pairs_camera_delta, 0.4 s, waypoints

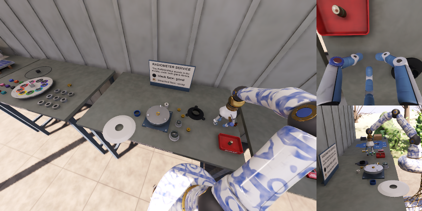R 403 112 728, 0 67 74, -70 -53 48, 36, tips 0 -26 146, 22 13 146, -23 13 146. Base. Head 17 48. Camera 673, 0 -67 -74

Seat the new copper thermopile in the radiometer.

position x=+115 y=-29 z=+16 rotation rx=-0.1 ry=+0.0 rz=+0.1 thumb thumb_x=+0 thumb_y=+1 thumb_z=+0 index index_x=+1 index_y=+0 index_z=+0 middle middle_x=+0 middle_y=+0 middle_z=+0 | base forward=+0 left=+0 turn_left=+0.0 | head pan=-0.1 tilt=+0.0
